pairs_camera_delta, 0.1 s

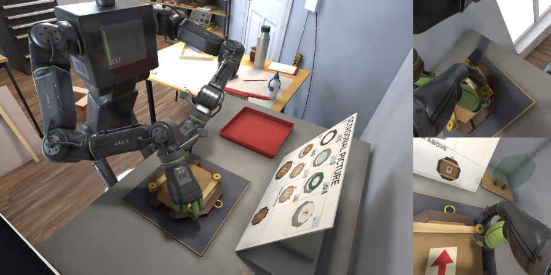R -44 192 668, -3 77 64, 53 56 -64, 28, tips 15 25 125, 24 68 126, 7 68 125, -10 41 66, -22 39 59. L -84 65 819, -3 77 64, 72 -43 55, 28, tips 15 -25 124, 23 -68 125, 6 -68 125, -10 -40 64, -22 -39 59. Base. Camera 632, 4 -77 -64

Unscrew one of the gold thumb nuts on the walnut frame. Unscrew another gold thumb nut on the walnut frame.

R: position x=+0 y=+2 z=+1 rotation rx=-0.8 ry=+15.9 rz=+14.0 grip=+1 thumb thumb_x=+0 thumb_y=+0 thumb_z=+0 index index_x=+0 index_y=+0 index_z=+0 middle middle_x=+0 middle_y=+0 middle_z=+0 ring ring_x=+0 ring_y=+0 ring_z=+0 little little_x=+0 little_y=+0 little_z=-1 | L: position x=-1 y=+2 z=+1 rotation rx=-0.9 ry=+17.9 rz=+14.9 grip=-1 thumb thumb_x=+0 thumb_y=-1 thumb_z=+0 index index_x=+0 index_y=+0 index_z=+0 middle middle_x=+0 middle_y=+0 middle_z=+0 ring ring_x=+0 ring_y=+0 ring_z=+1 little little_x=+0 little_y=+0 little_z=+0 | base forward=+0 left=+0 turn_left=+0.0
